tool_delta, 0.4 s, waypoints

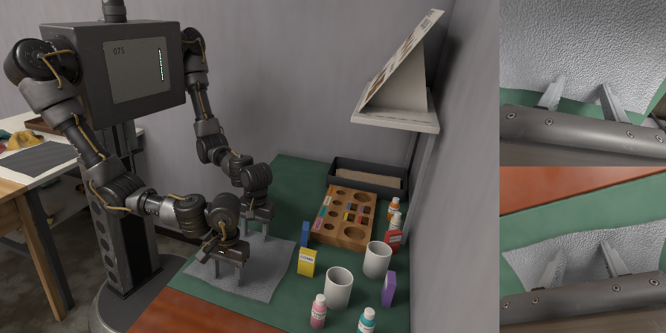R -53 652 634, 0 100 0, -92 0 40, 55. L 23 652 809, 0 100 0, -92 0 40, 55. Base. Camera 668, 1 45 89, 100 -1 0

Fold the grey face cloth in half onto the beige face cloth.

R500500504500500500493 L500500504500500500494 B500500500
